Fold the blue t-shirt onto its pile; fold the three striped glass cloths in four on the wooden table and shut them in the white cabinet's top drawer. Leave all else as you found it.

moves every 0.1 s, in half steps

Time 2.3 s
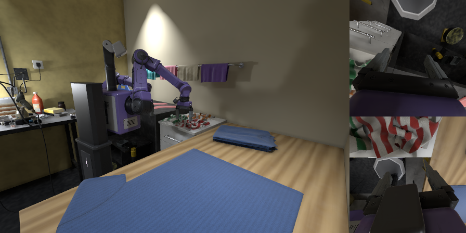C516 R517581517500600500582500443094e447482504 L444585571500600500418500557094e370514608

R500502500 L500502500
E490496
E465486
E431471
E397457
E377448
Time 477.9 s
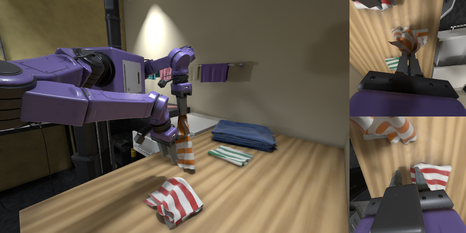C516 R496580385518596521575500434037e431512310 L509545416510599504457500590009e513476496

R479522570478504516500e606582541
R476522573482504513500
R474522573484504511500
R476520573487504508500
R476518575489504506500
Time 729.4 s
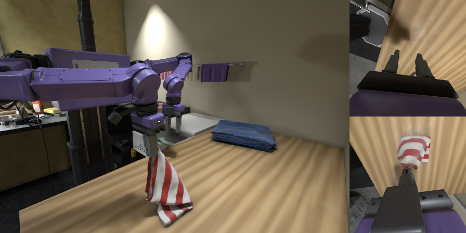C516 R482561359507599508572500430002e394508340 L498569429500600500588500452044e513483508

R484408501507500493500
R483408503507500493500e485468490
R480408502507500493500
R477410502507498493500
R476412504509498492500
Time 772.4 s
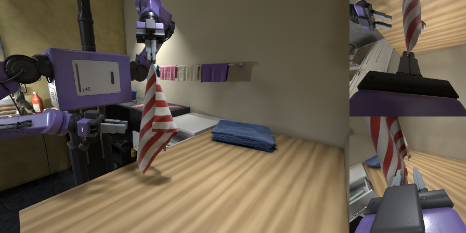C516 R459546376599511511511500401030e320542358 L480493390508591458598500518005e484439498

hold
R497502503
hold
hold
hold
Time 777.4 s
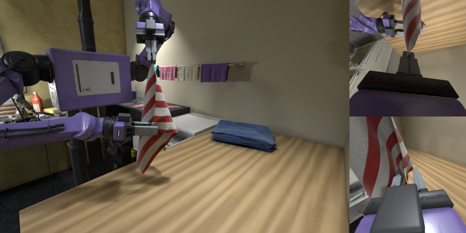C516 R485548378596511524524500403030e349540343 L480493390508591458598500519005e484439498

hold
hold
R497500503
hold
hold
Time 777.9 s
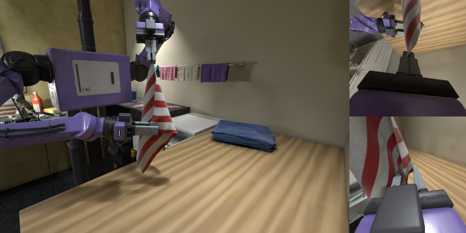C516 R485548378596511524524500403030e349540343 L480493390508591458598500519005e484439498

hold
hold
hold
hold
hold
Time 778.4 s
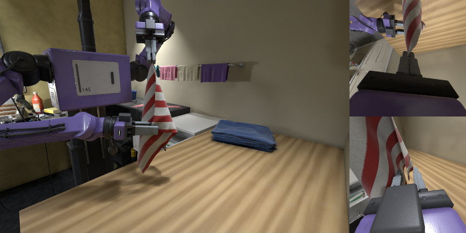C516 R485548378596511524524500403030e349540343 L480493390508591458598500519005e484439498

hold
hold
hold
hold
hold
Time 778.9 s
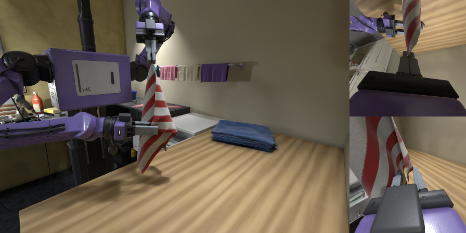C516 R485548378596511524524500403030e349540343 L480493390508591458598500519005e484439498

hold
hold
hold
hold
hold
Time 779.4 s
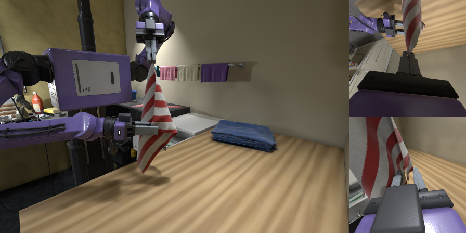C516 R485548378596511524524500403030e349540343 L480493390508591458598500519005e484439498

hold
hold
hold
hold
hold
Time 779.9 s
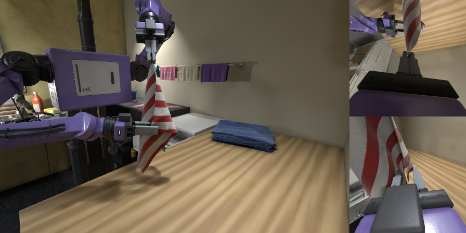C516 R485548378596511524524500403030e349540343 L480493390508591458598500519005e484439498

hold
hold
hold
hold
hold
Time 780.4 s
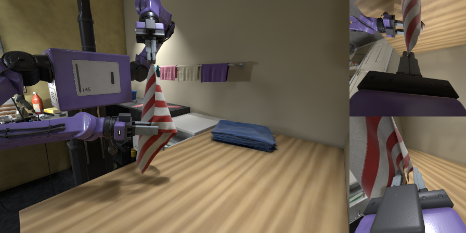C516 R485548378596511524524500403030e349540343 L480493390508591458598500519005e484439498

hold
hold
hold
hold
hold
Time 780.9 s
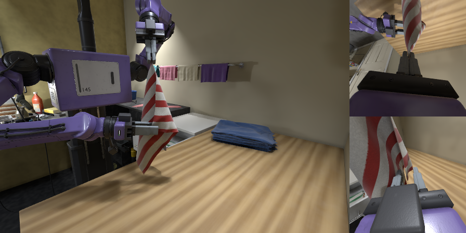C516 R485548378596511524524500403030e349540343 L480493390508591458598500519005e484439498

R497502503500500500470
hold
hold
hold
hold
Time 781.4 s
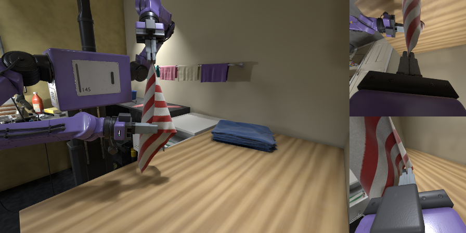C516 R485548378596511524524500403002e349540343 L480493390508591458598500519005e484439498

hold
hold
hold
hold
hold
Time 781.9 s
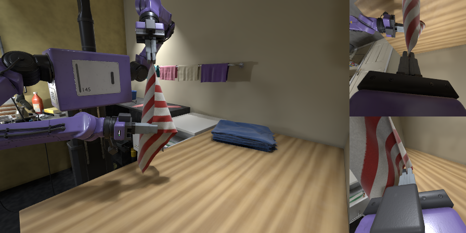C516 R485548378596511524524500403002e349540343 L480493390508591458598500519005e484439498

R487496498499496504500 L499502504500506500500e519510488
R475492494496492510500 L501502507500512500500e531520492
R459486489494488517500 L503504511500518500500e545532495
R451484486491484522500 L505504514500522500500e545534498
R451482486493484524500 L504506516500522500500e538532499
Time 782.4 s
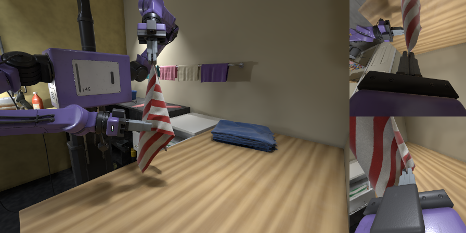C516 R479546376593521530531499405002e347527336 L481493391504591458600500509005e489443499

R455484485493486521500 L504504516500520500500
R459486489494486520500 L501504513500518500500
R461486491494488520500 L501504513500518500500
R463484491491488520500 L501506513500518500500
R463484488490488521500 L503508514501520499500
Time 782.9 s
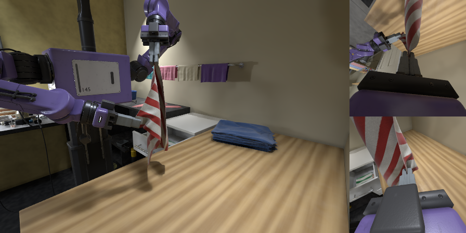C516 R470542373586534537540500408002e346496331 L482494394498591458600500495005e494447502

R462480489488486522500 L503508517501522499500
R458476485487486527500 L502510520503524500500
R454472484484486529500 L501510521503526500500
R452470482480484531500e555320600 L501514524504528499500
R452468482480484531500e555344611 L501514524504528499500
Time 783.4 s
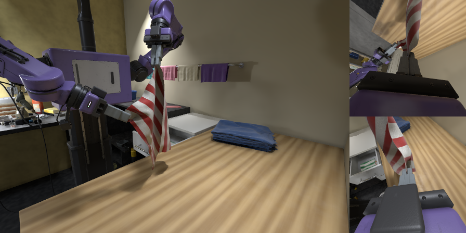C516 R462536370574553541549499413002e352459342 L483496397491592461597500477005e497451503

R455466485480484531500 L500516525504528499500
R455464488481484532500 L498516524503528500500
R458464491481484532500 L497518523504528499500
R458462494481484532500 L497518523504528499500
R460462496480484531500 L495520521506526497500
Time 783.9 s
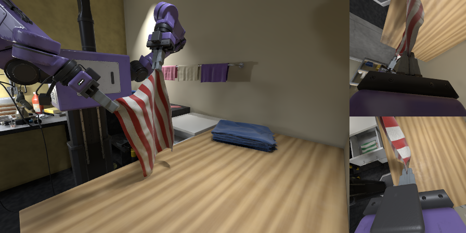C516 R453528368556573540559499419002e358436366 L483500402484593466590500457005e500455505

R462460501478484529500e517466567 L495518521506526497500
R462458504477486528500e477496505 L495520521507524496500
R465456504477486528500e450522457 L493522521509524494500e513512485
R465452498476488526500e449534438 L491524520509524494500e509508483
R466450494474488528500e470528451 L490524518509524494500e506504483
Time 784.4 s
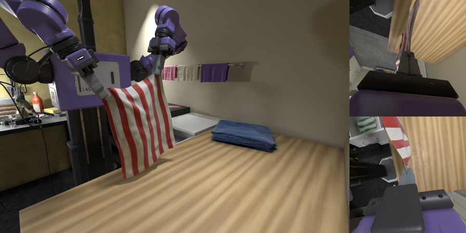C516 R446520368538587533566500425002e351434370 L482504406482595473582500443005e502458505

R469448497474490528500e489518472 L493526518509524494500
R473450504475490526500e506508483 L493524521506522494500
R480458508480492522500e514502492 L494522520506518494500
R484470507484492515500e519500493 L495514515504514496500
R490484504e520500495 L496510507
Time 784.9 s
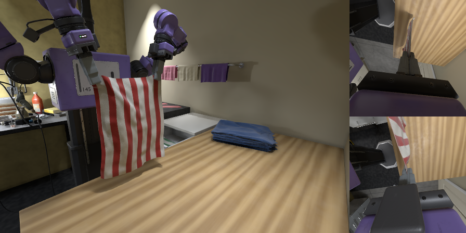C516 R441509368519596519571500430002e347436368 L481508409482597481572500431005e503458504

R493494501496498504500e519502493
Re517502492 L496502501500500500500
hold
L499500504
hold
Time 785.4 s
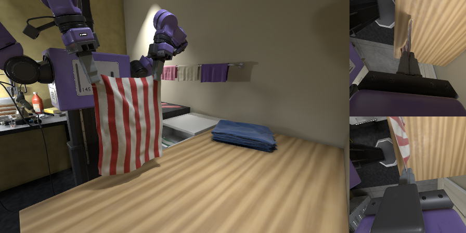C516 R441509368518597518572500430002e348436368 L481509409482597482572500430005e503458504

hold
hold
hold
hold
hold
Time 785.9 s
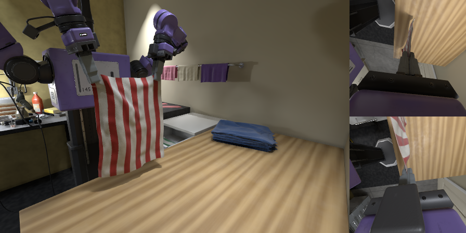C516 R441509368518597518572500430002e348436368 L481509409482597482572500430005e503458504

hold
hold
hold
hold
hold
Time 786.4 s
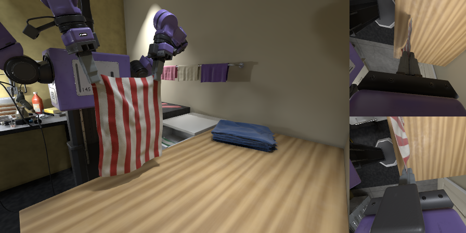C516 R441509368518597518572500430002e348436368 L481509409482597482572500430005e503458504

hold
hold
hold
hold
hold
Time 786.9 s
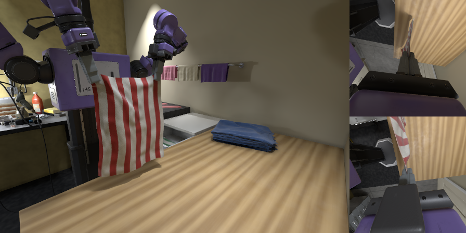C516 R441509368518597518572500430002e348436368 L481509409482597482572500430005e503458504

hold
hold
hold
hold
hold
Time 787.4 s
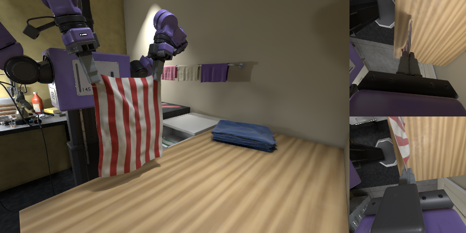C516 R441509368518597518572500430002e348436368 L481509409482597482572500430005e503458504

hold
hold
hold
hold
hold
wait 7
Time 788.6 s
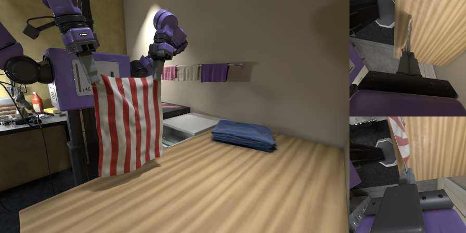C516 R441509368518597518572500430002e348436368 L481509409482597482572500430005e503458504

hold
hold
hold
hold
hold
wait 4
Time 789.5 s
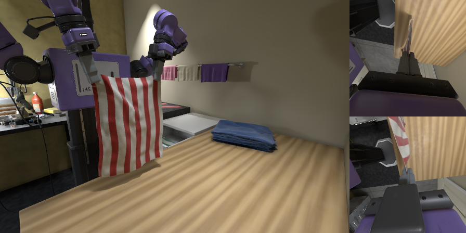C516 R441509368518597518572500430002e348436368 L481509409482597482572500430005e503458504

hold
hold
R481502512504500504500 L486502514504500504500
R466502525510500510500e499512482 L471502531510500510500
R443504544517500517500e489518472 L450504551517500517500
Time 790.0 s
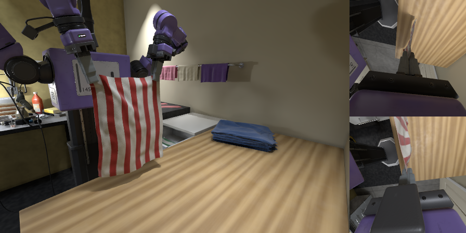C516 R438509370515597521571504430002e346436368 L478509412479597485572505431005e503458504

R427506560524500524500e486526463 L435506565522500523500
R421510565528500529500e489532455 L429508571526502527500
R422512567529500530500e494540445 L429512571529502530500
R428516567529498530500e500546439 L432514568531500532500
R432520562529498530500e504548438 L434518567531500532500
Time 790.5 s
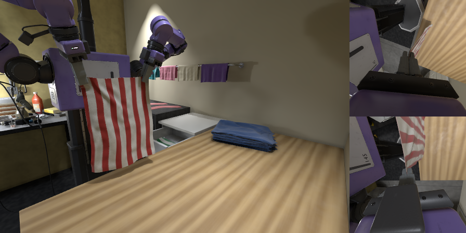C516 R423511383497592539568531433002e341443359 L464511426460592502568531434005e503459508

R437526558531500532500e514548442 L438524560529500530500
R445532553529500530500e521548444 L445532553528500529500
R457548542525500526500e529552441 L457550542525500526500
R468568531519500520500e533550445 L468568531519500520500
R480586519514500514500e540544453 L481586521514500514500
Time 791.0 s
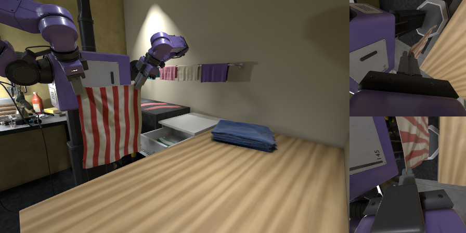C516 R414521392480581555560554441002e342454348 L455520435444581518560555442005e505463507

R487594513508500509500 L488594514508500509500
R491584508504500504500 L493584510506500506500
R494566506503500503500 L494566508
R494540503 L496540504
hold
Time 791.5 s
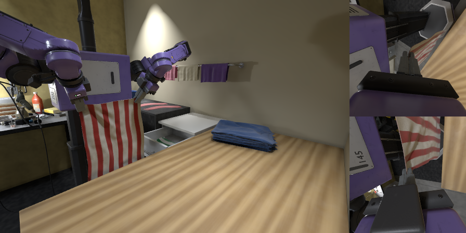C516 R412535394477578558558559444002e348459343 L454534436441578521558559444005e509468503

hold
hold
hold
hold
hold
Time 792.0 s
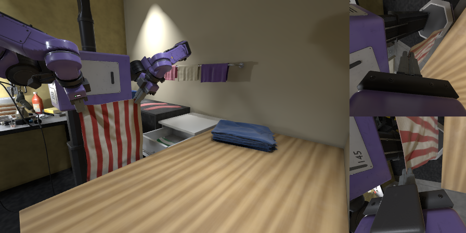C516 R412535394477578558558559444002e348459342 L454535436441578521558559443005e509469503

hold
R500502500
L500502503
hold
R497500503
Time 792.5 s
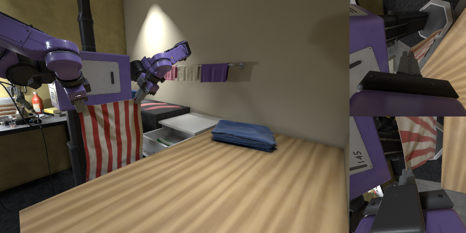C516 R413535393477578558558559444002e349459342 L454535436441578521558559444005e509469503

hold
hold
hold
hold
hold
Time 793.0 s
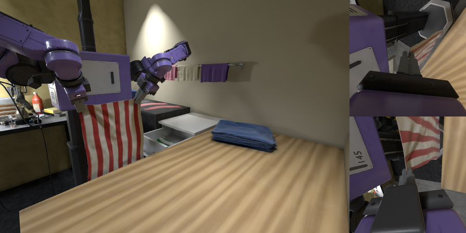C516 R412535393477578558558559444002e349459343 L454535436441578521558559443005e509469503

R500504500 L500502500
R506510494499500499500 L506510494
R513518485 L513518487499500499500
R525530474497500497500 L526530475497500497500
R536538462496500496500 L537538464494500494500
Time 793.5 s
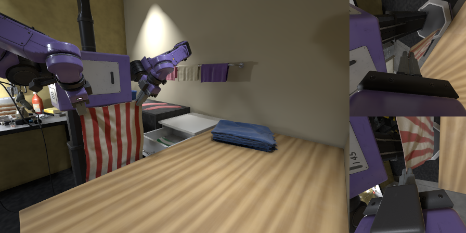C516 R415537391478579557559558443002e351460342 L456537434442579521558558443005e510469501

R545542457493500493500 L546542456493500493500
R549542453492502491500 L549542453492500491500
R550538451490502490500 L549540453490500490500
R550536451489502488500 L550536451490500490500e509516458
R550534451489500488500 L550534451489500488500e508518459
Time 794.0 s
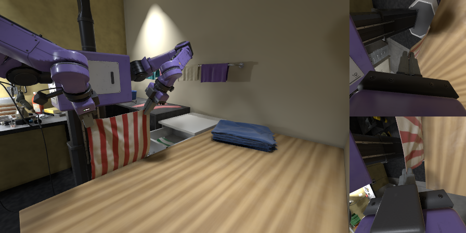C516 R426546380483583553562551440002e359462340 L467546423447583516561551440005e511471493

R552532450489500488500 L552534450489498488500e508520459
R552532450489500488500 L552532450489498488500
R553530449489500488500 L553532449489498488500
R552530450489500488500e541526491 L553530449489500488500
R553530449489500488500e541528491 L552530450487500487500
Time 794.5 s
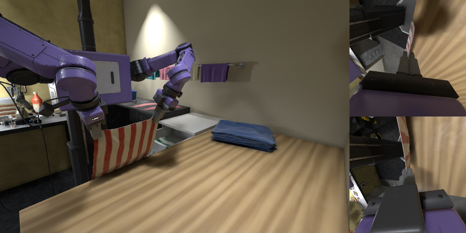C516 R438553369489588546565541437002e367465339 L479553411453588510565542436005e512474487

R553528449487500487500 L553530449487500487500
R555528447487500487500 L553528449487500487500
R555526447487500487500 L553526449487500487500
R553526449487502487500 L555524447487500487500
R555524447486502486500 L555524447487500487500e501528458
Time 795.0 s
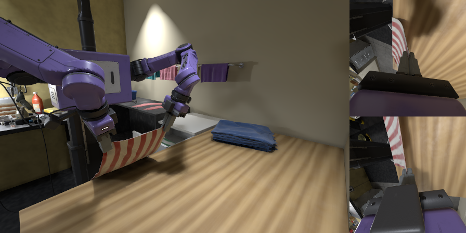C516 R448558359496592540568532434002e374469338 L490558401460592503568531433005e512476480

R552522447486502486500 L553522449487498487500
R545518454489500488500 L543518455489498488500
R535512467492500491500 L535514467490498490500
R519506482494500494500 L520508481
R507502493
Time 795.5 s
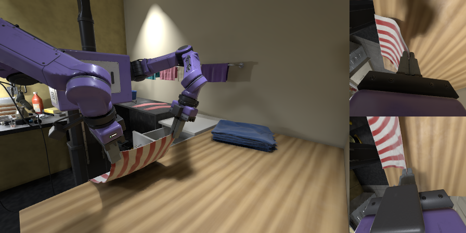C516 R458561349503594533570521432002e379471338 L499561392467594496570521432005e512479475

hold
hold
hold
hold
hold
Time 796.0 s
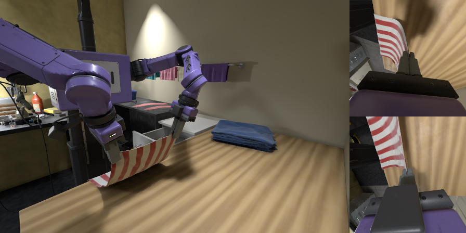C516 R458561349503595532570521432002e379471338 L499561392467594496570521432005e512479474

hold
hold
hold
hold
hold
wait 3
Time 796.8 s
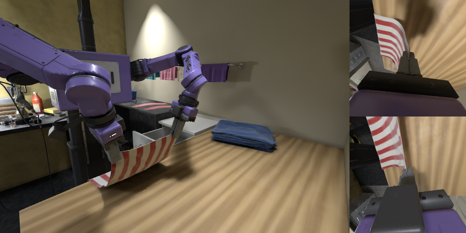C516 R458561349503595532570521432002e379471338 L499561392467594496570521432005e512479474

hold
hold
hold
hold
hold
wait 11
